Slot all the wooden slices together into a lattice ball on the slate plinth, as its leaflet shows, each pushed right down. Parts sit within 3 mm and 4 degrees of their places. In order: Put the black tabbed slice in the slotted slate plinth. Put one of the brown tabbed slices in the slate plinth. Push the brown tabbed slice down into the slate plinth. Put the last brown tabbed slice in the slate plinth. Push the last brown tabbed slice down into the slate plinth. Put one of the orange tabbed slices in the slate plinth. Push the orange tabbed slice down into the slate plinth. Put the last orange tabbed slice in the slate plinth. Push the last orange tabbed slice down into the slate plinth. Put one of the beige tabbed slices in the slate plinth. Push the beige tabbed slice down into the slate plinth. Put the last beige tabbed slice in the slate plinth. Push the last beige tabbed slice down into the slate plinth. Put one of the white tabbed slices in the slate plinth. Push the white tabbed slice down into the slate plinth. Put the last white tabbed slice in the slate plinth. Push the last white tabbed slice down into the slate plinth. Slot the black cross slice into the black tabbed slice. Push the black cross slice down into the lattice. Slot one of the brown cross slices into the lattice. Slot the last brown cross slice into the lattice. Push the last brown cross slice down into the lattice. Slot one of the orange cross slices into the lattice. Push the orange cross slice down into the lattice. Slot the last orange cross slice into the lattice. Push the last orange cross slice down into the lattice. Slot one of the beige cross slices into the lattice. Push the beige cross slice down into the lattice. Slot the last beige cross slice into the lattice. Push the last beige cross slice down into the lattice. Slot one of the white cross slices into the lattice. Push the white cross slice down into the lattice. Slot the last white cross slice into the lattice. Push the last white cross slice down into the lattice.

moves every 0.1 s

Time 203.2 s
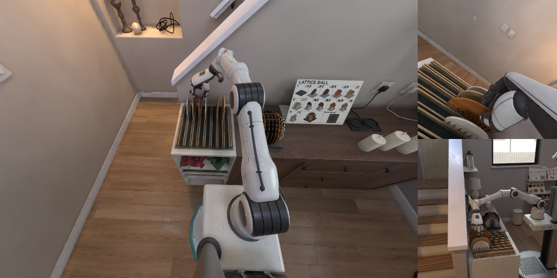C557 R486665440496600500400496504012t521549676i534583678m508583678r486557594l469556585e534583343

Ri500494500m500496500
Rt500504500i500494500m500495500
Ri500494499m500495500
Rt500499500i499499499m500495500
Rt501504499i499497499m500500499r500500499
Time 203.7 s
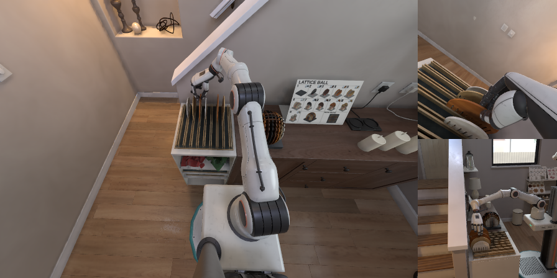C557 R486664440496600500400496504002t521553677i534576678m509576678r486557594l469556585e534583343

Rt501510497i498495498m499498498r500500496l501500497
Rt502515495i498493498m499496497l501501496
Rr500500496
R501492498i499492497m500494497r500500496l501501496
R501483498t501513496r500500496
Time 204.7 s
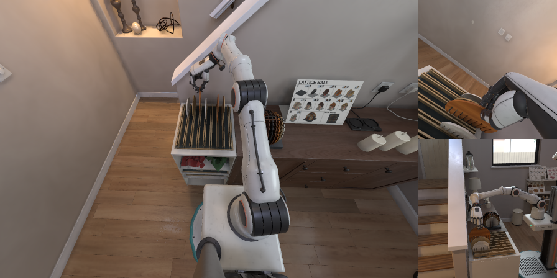C557 R486645440496600501400496504000t521554676i534575678m509576677r486558583l470558575e534579341

R507447496499502500500r499501497l500501497
R517454493499506500500
R528466489499511500500r499502499
R536474485500515500500
R542479484500517500500
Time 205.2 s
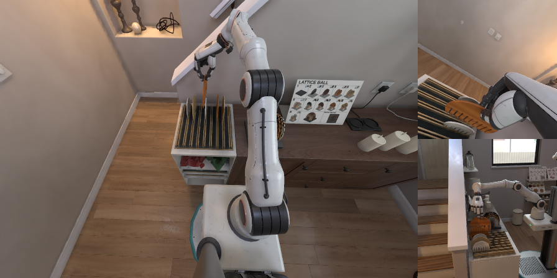C557 R497624436496600501402496520000t521554676i534575678m509576677r486560580l469560573e539563331

R544483483500517500500r500502499
R544486483500518500500
R544488483500518500500
R545490483500518499500
R545493483499518499500
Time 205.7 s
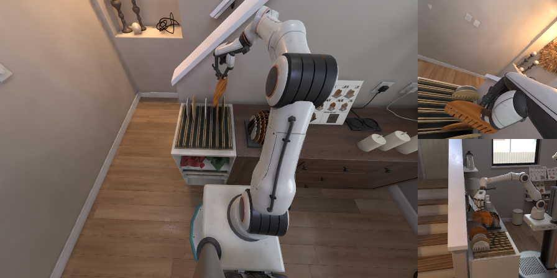C557 R521617427495600503415495552000t521554676i534575678m509576677r486561579l469560572e547545311

R544495483499518499500
R545497482500518499500
R544498482500518499500
R544498483500518499500
R544499484499517498500
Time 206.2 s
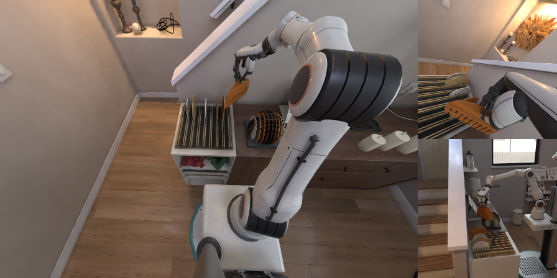C557 R546616418496600504438494578000t521554676i534575678m509576677r486561579l469560572e550537294

R543499483499517499500
R543499483500518499500
R543498483500518498500
R544498483499518498500
R544499483499518499500
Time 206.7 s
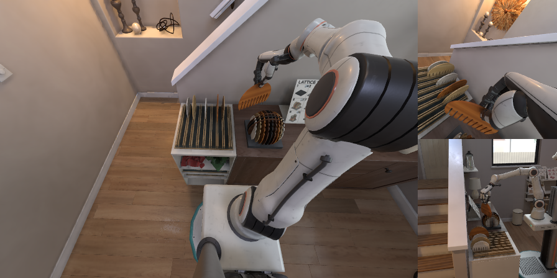C557 R570616410498600504469495595000t521554676i534575678m509576677r486561579l469560572e551534283

R544499483500518499500
R544499483500518499500
R544499483499518499500
R536499486499515498500
R520498493499508498500
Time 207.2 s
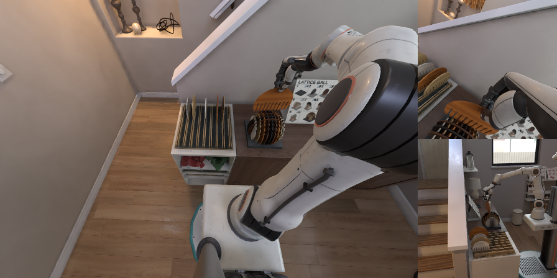C557 R593616402498600505501495600000t521554676i534575678m509576677r486561579l469560572e550533277

hold
hold
hold
R499499500500500499500
hold
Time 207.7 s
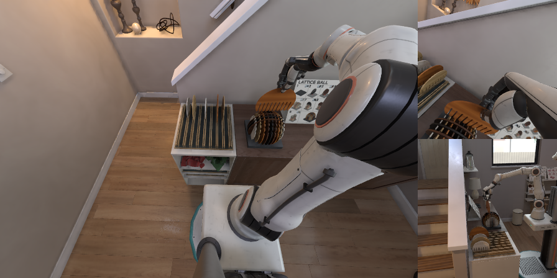C557 R595616401500600504503496600000t521554676i534575678m509576677r486561579l469560572e550533277

R500503501501502501500
R501509502501505502500
R501514502500505501500
R500516501500503500500
R500516500501501500500
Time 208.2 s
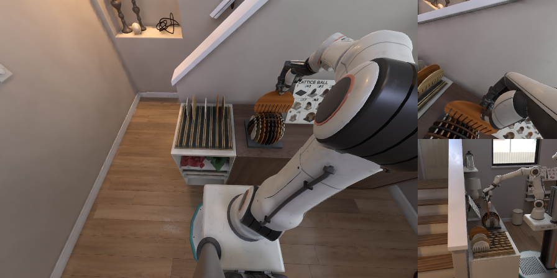C557 R595622402499600504509496599000t521554676i534575678m509576677r486561579l469560572e551533278

R500516499
R500516499
R500516499
R500517499
R500515499
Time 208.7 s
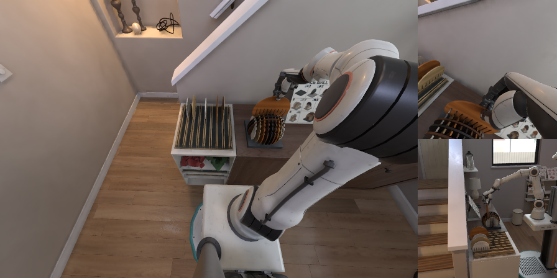C557 R595631403498600505510495599000t521554676i534575678m509576677r486561579l469560572e552533281

R500509499
R499503499
hold
R500499499
hold
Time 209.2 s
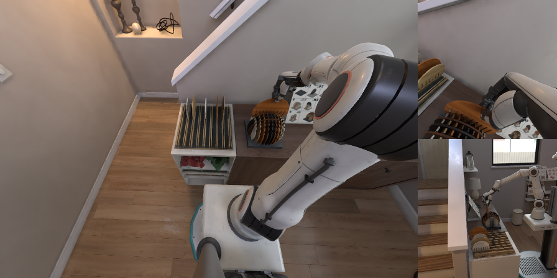C557 R595634403498600505510495599000t521554676i534575678m509576677r486561579l469560572e553534282

R500504499
R499510498501500501500
R499515498
R500518499
R500521499
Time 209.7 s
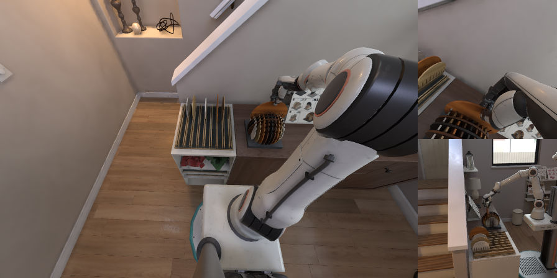C557 R595640402498600506510495599000t521554676i534575678m509576677r486561579l469560572e554534284

R499521499
R499520499
R500518500
R500515499
R500513499
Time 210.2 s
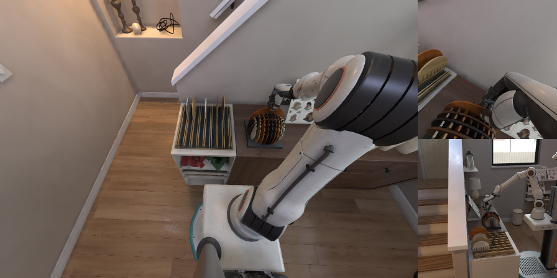C557 R595651402498600506510495599000t521554676i534575678m509576677r486561579l469560572e556536288

R500507499t502514496i498494498m499495498
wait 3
Rt501508497i499496498m500497498
Rt500501500i500499500m500499500
Rt500499500i500501500m500501500
Rt500499500i500502500m500502500
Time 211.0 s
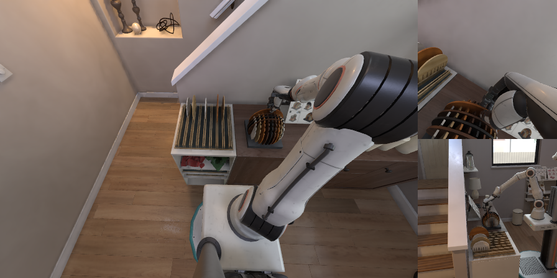C557 R595653402498600506510495599002t521553677i534576679m509577678r486561579l469560572e557536289

Rt500499500i500502500m500502500
Rt500498500i500503500m500503500
Rt501495500i500508500m500505500r500498503l501498503
Rt501497500i500506500r500496505l500498505
Rt501499500i500504500r500497509l501497508
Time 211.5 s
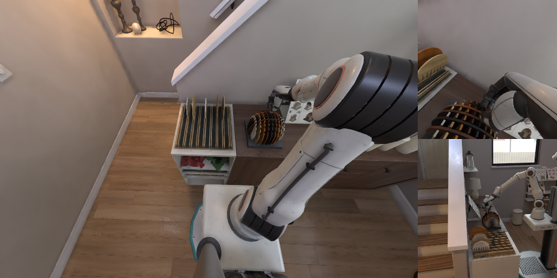C557 R595653402498600506510494599012t521549677i534583678m509583678r486559582l469558575e557536289

Rr500500506
Rr500500504l500500504
Rr500500503l500500502
Rr500500503l500500502
Rr500500503l501499503
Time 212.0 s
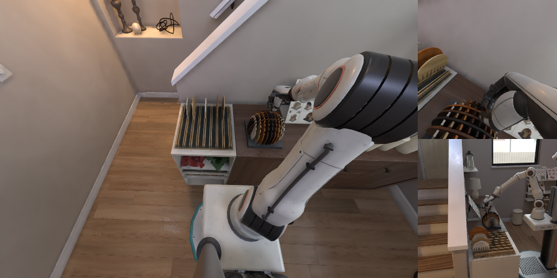C557 R595653402498600506510495599013t521549677i534584678m509584678r486558590l469556582e557536289

Rr500500503l501500502
Rr500499502l501500502
hold
R499500500
R498500500
hold
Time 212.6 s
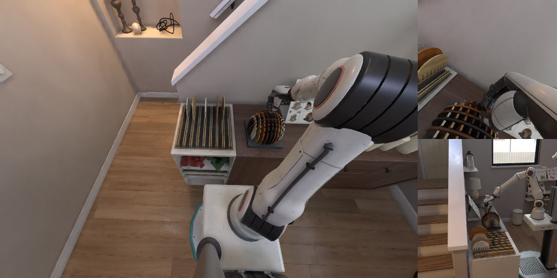C557 R594654402498600506510495599013t521549677i534584678m509584678r486557593l470556585e557536289

hold
R497498504500497499500
R494499509499495498500
R494502508499496498500
R496504505499497499500
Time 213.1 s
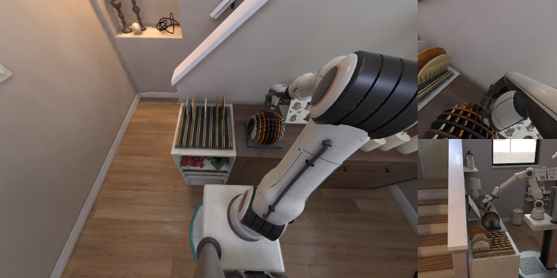C557 R592654406500600504504496600013t521549677i534584678m509584678r486557593l470556585e557537291

R498505501
R499505500
R500503499
hold
hold
R497483500501499500500
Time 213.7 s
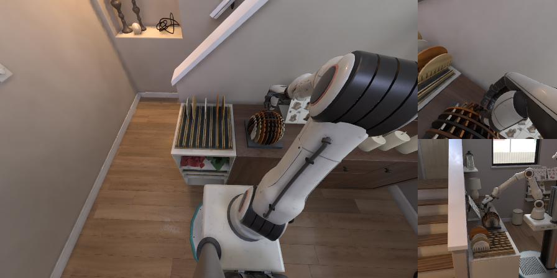C557 R592655406500600504503496600013t522550677i534584678m509584678r486557593l470556585e558538293

R493467502501496500500
R483470507500490499500
R474487511500485500500
R470498513500482500500
R469501513500481501500
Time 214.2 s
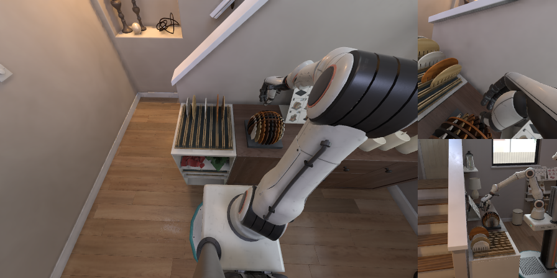C557 R582646410500600504482496598013t522549677i534584678m509584678r486557593l470556585e556537292

R468501513500481501500
R469502513500482501500
R470502513501482501500
R470502513501482501500
R469501513500482501500
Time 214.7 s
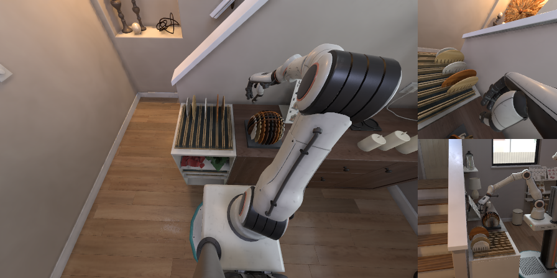C557 R565647418499600504450496586013t522549677i534584678m509584678r486557593l470556585e556541301

R469502513500481501500
R469502513500482501500
R469502513501482502500
R470501513501482502500
R470502513500482501500
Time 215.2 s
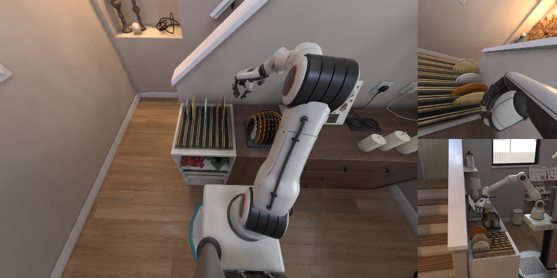C557 R550648425497600503425496566013t522549677i534584678m509584678r486557593l470556585e556548313

R470502513500482501500
R469502512500482501500
R470502512500482501500
R470503513500482501500
R470505513500482501500
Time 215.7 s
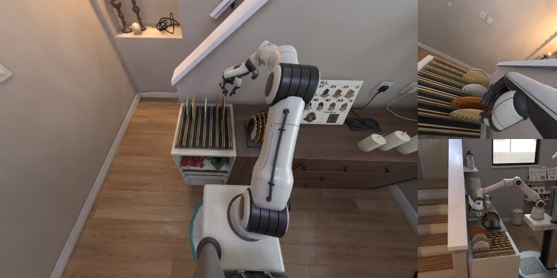C557 R532649433496600501406496533013t522549677i534584678m509584678r486557593l470556585e553560328

R471507512500482500500
R472509511500482500500
R474510510500484501500
R485507506500491501500
hold
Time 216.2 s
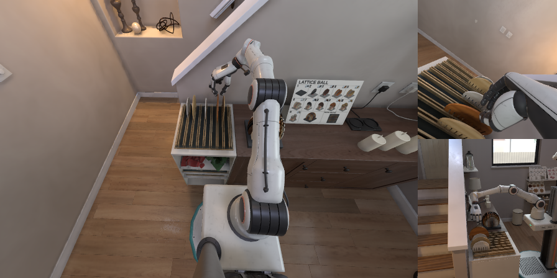C557 R518654438496600499400496504013t522549677i534584679m509584678r486557593l470556585e548578340

R501498499501500501500
hold
R501499499
hold
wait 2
R501499498
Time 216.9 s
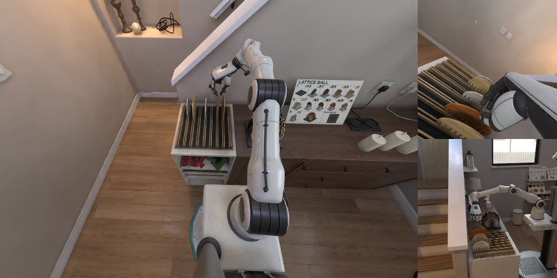C557 R518654439495600500400496504013t522549677i534584679m509584678r486557593l470556585e548578341

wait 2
R501499499
hold
R501503499
R501509499
R501514499
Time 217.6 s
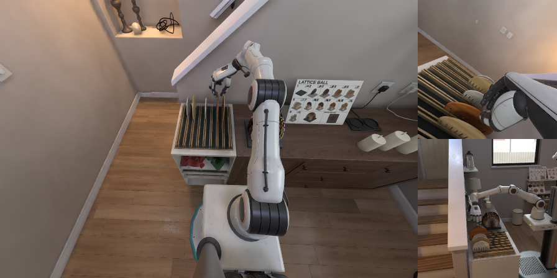C557 R518656439496600500400496504013t522549677i534584679m509584678r486557593l470556585e548579341

R500515499
R500516499
R501515499
R501512499
hold
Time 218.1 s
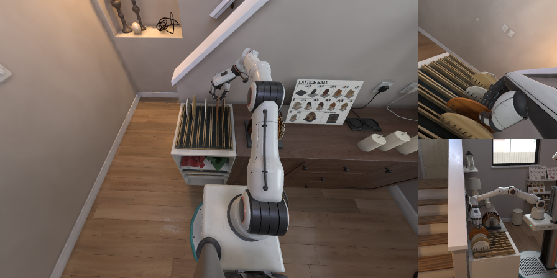C557 R518664439496600500400496504013t522549677i534584679m509584678r486557593l470556585e548581342

hold
hold
Rt500505500i500494500m500495500
hold
Rt500505500i500493499m500495500
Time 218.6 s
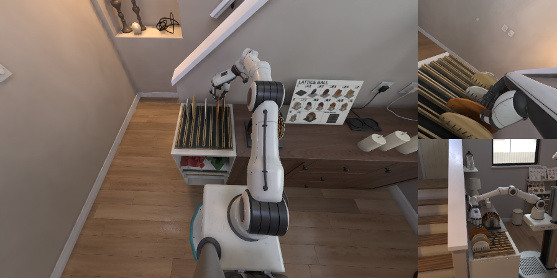C557 R518665439496600500400496504004t522553677i534579679m509579678r486557593l470556585e548581342

Rt500505500i500494499m500495500
Rt499500500i500498500m500495500
Rt500503499i499498499m500499499
Rt501509497i498496498m500498498r500500498l500500498
Rt501515495i498494497m500497497r500500496l501500496
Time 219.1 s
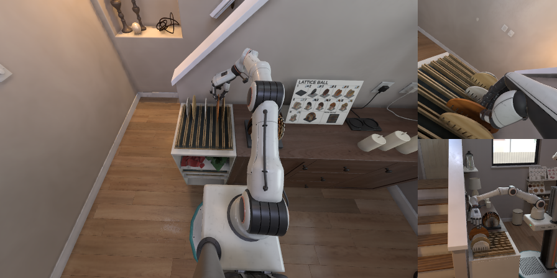C557 R518665439496600500400496504001t522554677i534577678m509577678r486557592l470556584e548581342

R501494499t501515495i499493498m499495497r500500496
R501485499m499494497r500500496l501501496
R500475499r500500496l501501496
R500470498r500501496
R500464498i498493497r500501496l500501497
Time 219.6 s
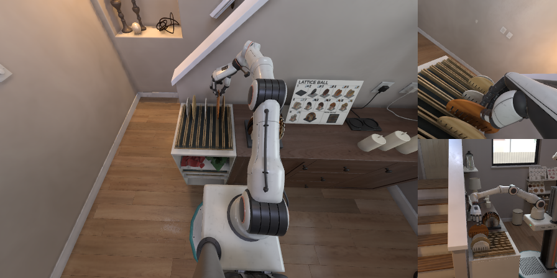C557 R518654439495600500400495504000t521555677i534576678m509577677r486557586l471557578e548578341

R501455499r500501496l500500497
R501447499r499501496l500501497
R500447498
R502448496499501500500r499501497l500501498
R506450493499503500500
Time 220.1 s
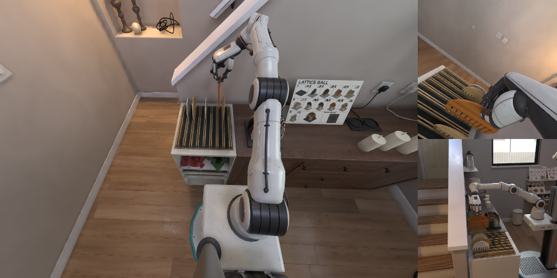C557 R519626438495600500400495505000t521555676i534576678m509577677r486558581l469559574e548576339

R512459490499507500500r500502498l500501498
R517474486500510500500
R520487483500511500500
R523492481500513500500r499502499
R527495479500516500500
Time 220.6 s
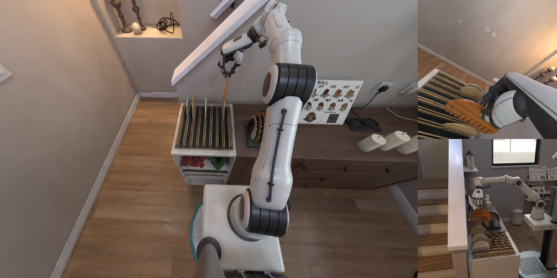C557 R529616430496600501404495526000t521555676i534576678m509577677r486561579l469560572e551559326

R530497475500517500500
R531498474500518499500
R530498475500518499500
R530498475500517500500
R530499475500517500500
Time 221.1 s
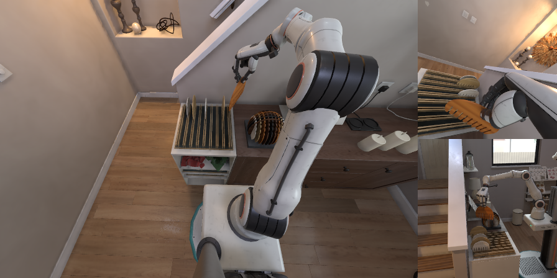C557 R546616417496600503418495557000t521555676i534576678m509577677r485561579l469560572e553542304

R531499475500518499500
R531498475499518499500
R530498475499517499500
R530498476500517499500
R529498476500517499500
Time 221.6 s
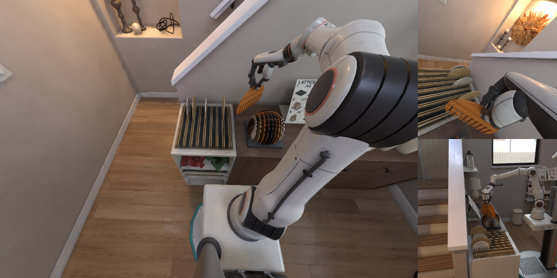C557 R563616405497600504443495582000t521555676i534576678m509577677r485561579l469560572e552535286

R530498475499518499500
R530499475499518499500
R530499475500518499500
R530499475500518499500
R530498475499517499500
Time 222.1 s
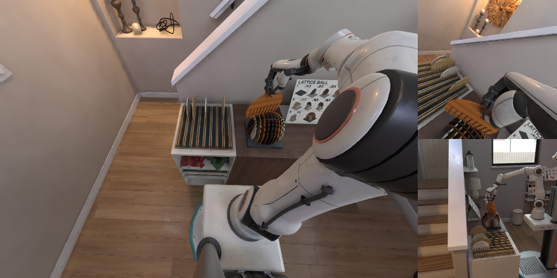C557 R580616392498600505474494596000t521555676i534576678m509577677r485561579l469560572e547531271

R530498476499517499500
R530499476499518499500
R530499475499518499500
R523499481499513499500
R510499491499506498500
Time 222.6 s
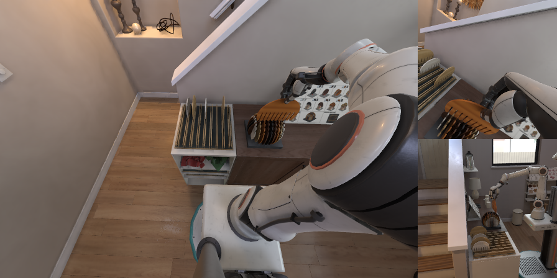C557 R594616380499600505503495600000t521555676i534576678m509577677r485561579l469560572e542531262

hold
hold
hold
hold
hold
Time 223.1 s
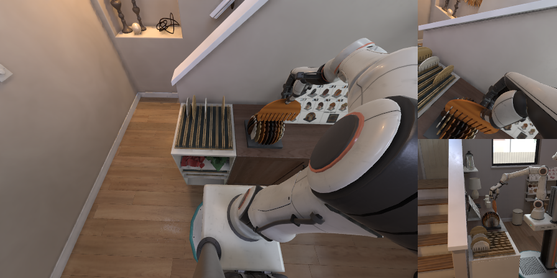C557 R594616380500600505504495600000t521555676i534576678m509577677r485561579l469560572e542531261

R500500500
R500500501
hold
hold
hold
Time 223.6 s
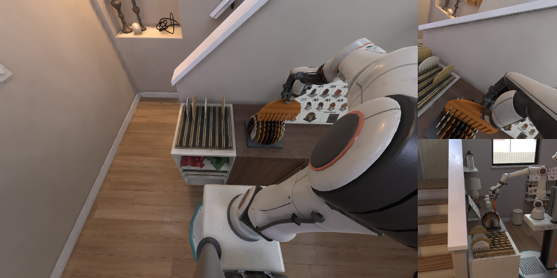C557 R594616381500600504503496600000t521555676i534576678m509577677r485561579l469560572e542531262

R500505500500502501500
R500511500500503501500
R500515500500502501500
R500516500
R500516500
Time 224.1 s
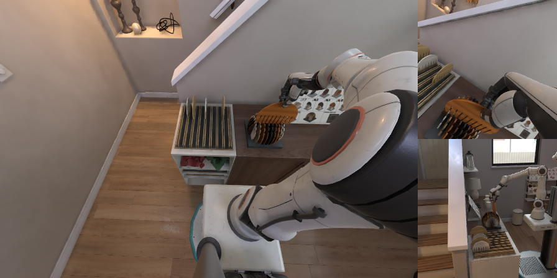C557 R594623381499600504507496600000t521555676i534576678m509577677r485561579l469560572e543531263

R500516499
R500516499
R500516499
R500517499
R500515500
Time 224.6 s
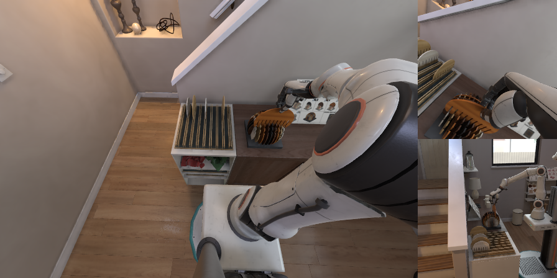C557 R594633381499600504506496600000t521555676i534576678m509577677r485561579l469560572e545531266

R500509500
hold
hold
hold
R499505499
R499512499
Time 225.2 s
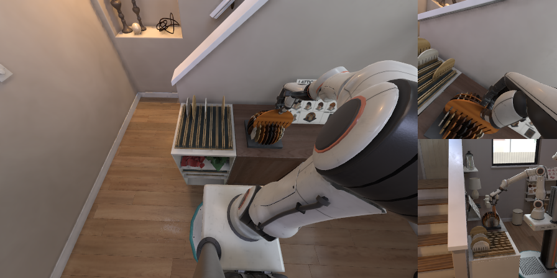C557 R594635381499600504507496600000t521555676i534576678m509577677r485561579l469560572e545531267

R499518499
R500521499
R500522499
R500521499501501499500
R500521499
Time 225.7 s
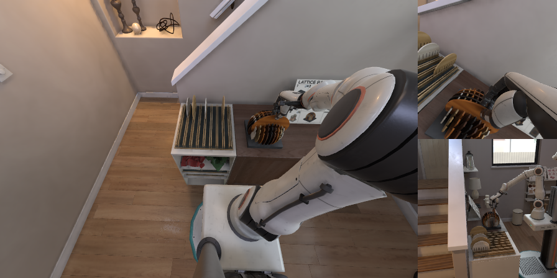C557 R594645381499600504507496600000t521555676i534576678m509577677r485561579l469560572e548532271

R500519500
R500515500
R500512499
R500506499
hold
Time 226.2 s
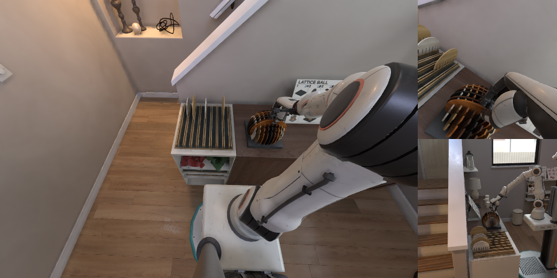C557 R594654381500600505507496600000t521555676i534576678m509577677r485561579l469560572e551532275

hold
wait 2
Rt501507498i499496499m500497499
Rt500501500i500499500m500499500
Rt500499500i500501500m500501500
Rt500499500i500502500m500502500
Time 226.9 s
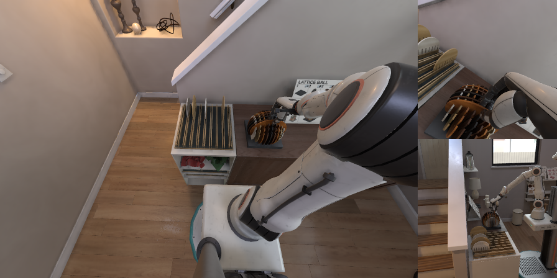C557 R594654381500600505507495600003t521553677i534577678m509578678r485561579l469560572e551532275

Rt500498499i500503499m500502499
Rt500498500i500503500m500503500
Rt500496500i500505500m500504500r500498505l501498504
Rl500498504
Rr500497510l501497508
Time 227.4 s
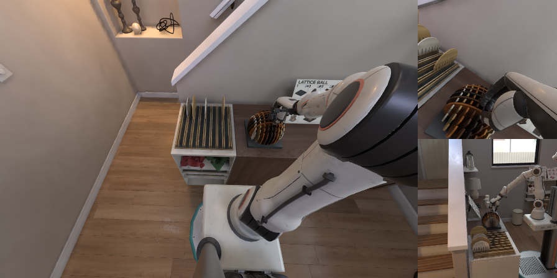C557 R594654381500600505507495600011t521550677i534582678m509583678r486559584l469558576e551532275

Ri500502500l500499505
Rr500500505l501500504
Rr500500503l501500502
Ri500502501r500500503l501500502
Rr500500503l500500502
Rr500500502l500500502
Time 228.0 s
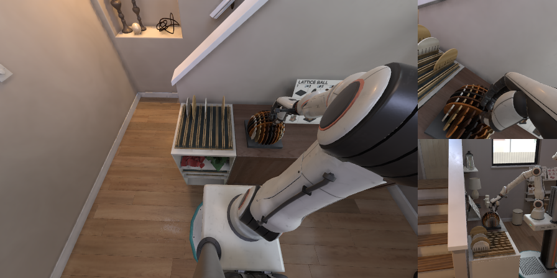C557 R594654381500600505507495600012t521550677i533583678m509583678r486558593l469557583e551532275

R500500496500499500500
R499499491500498500500i500503501r500499501l501499501
R499499488500498500500i500501500l501499501
R500501488500498500500i500499500
R500504492
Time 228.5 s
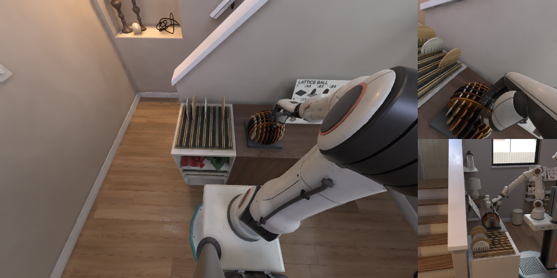C557 R594654376500600505504495600013t521550677i534585678m509583678r486557594l470555584e549532272

R500506496499499500500
R500505499
hold
R500503499i500501500
hold
